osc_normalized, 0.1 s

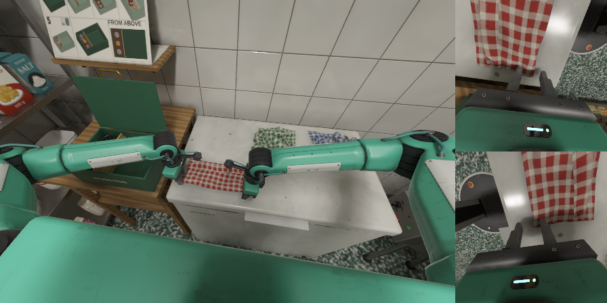R 425 -12 33, 0 14 -99, 100 1 0, 38. L 446 251 36, 0 -4 -100, -100 1 0, 37. Base. Head 9 52. Camera 130 13 653, 61 9 -79, 15 -99 0

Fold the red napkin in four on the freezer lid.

[0.014, -0.005, -0.018, 0.000, 0.000, 0.000, 0.31, 0.001, -0.001, -0.022, 0.000, 0.000, 0.000, 0.32, 0.000, 0.000, 0.000, 0.000, 0.000]
